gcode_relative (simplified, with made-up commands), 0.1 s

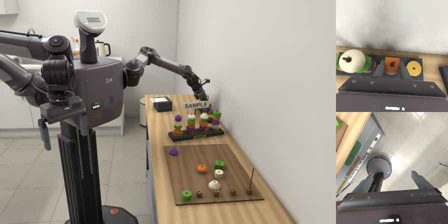R 332 -292 318, 0 0 -100, 0 -100 0, 110. L 208 820 88, 40 41 -82, 71 -70 0, 37. Base. Camera 993 -640 702, -57 73 -38, 78 62 3

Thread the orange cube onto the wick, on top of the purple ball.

T1 G91 G1 X-0.3 Y-0.4 Z0.0
T2 G91 G1 X0.3 Y-0.4 Z-2.4 A0.0 B0.0 C0.0 S27.7
